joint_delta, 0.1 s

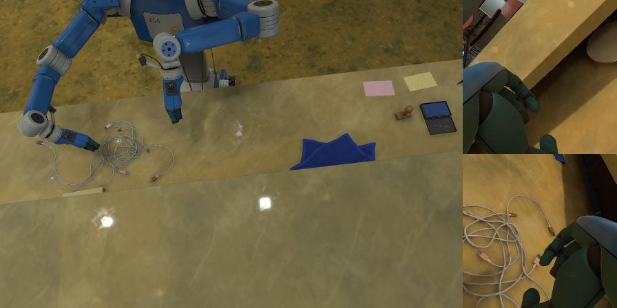R joints 59 49 -31 64 97 -89 -61, 652 -240 118, 0 0 -100, 15 99 0, 22, tips 16 19 107, 18 67 108, 6 44 74. L joints 107 66 -75 104 82 -86 72, 587 144 327, -1 0 -100, -98 -18 1, 21, tips 16 -19 107, 17 -67 108, 6 -43 74. Torso joints 526. Base. Camera 1065 407 1226, -36 -7 -93, -9 100 -5

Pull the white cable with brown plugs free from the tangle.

R495483494474489514477493t500504499i500495498m500500499 L468448476487445515564495t501498499i501503498m500500500
